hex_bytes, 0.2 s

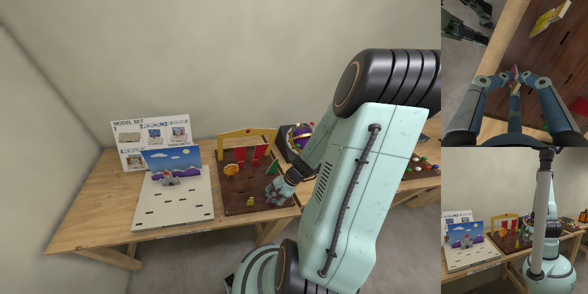R 240 659 327, -28 96 -2, -14 -2 99, 0, tips 0 -10 146, 5 4 146, -5 4 146. Base. Camera 700, 0 70 71, 100 0 0

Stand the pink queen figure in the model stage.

82780077B800800800D5E800800800800800800800800800800800800
